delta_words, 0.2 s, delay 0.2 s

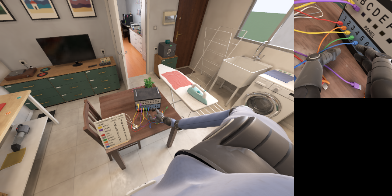R 39 933 718, -63 41 65, 47 -47 75, 42, tips 0 -18 177, 15 47 178, -15 47 178. Base. Camera 1737, 0 69 72, 100 0 0

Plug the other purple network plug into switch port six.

R left 25 up 1 away 3 tipaway 0t500500500i500500500m500500499 B500500500
